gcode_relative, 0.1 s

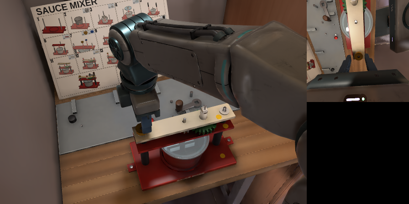R 412 77 1089, 0 0 -100, -99 15 0, 40. Camera 60 196 1599, 59 -24 -77, -42 -91 -4

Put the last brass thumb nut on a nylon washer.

G91 G1 X3.6 Y-21.7 Z3.8 A0.0 B-0.1 C1.8 S39.9
